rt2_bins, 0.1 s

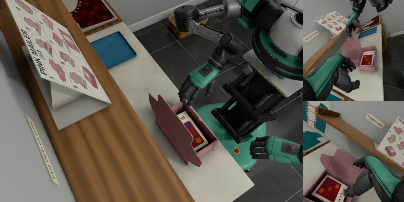R 488 -5 1109, 16 13 -98, 99 -1 16, 85, tips 15 -2 125, 21 96 127, 4 100 125, -13 100 122, -28 100 104. L 414 263 1082, 3 -21 -98, -56 80 -19, 37, tips 15 -21 124, 21 -72 125, 4 -72 125, -13 -72 121, -28 -75 109. Base. Camera 893 297 1884, -28 -43 -86, -84 54 1

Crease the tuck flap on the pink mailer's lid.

0 144 127 132 126 128 129 75 128 132 128 128 126 128 128 124 128 128 124 128 128 126 128 139 124 126 120 138 145 154 128 126 128 128 131 128 128 133 128 128 128 128 128 128 128 128 128 128
